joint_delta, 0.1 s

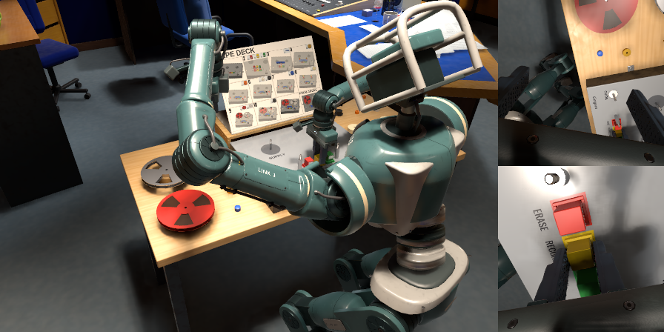R joints 97 36 -93 125 -85 88 15, 335 -95 94, 0 0 -100, 96 -27 0, 28. L joints 147 54 -108 94 -55 116 93, 369 299 374, 0 0 -100, 76 -65 0, 110. Torso joints 266. Base. Camera -332 768 838, 62 -52 -59, -65 -76 -2

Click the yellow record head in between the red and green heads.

R500500500500500500500508 B500500500
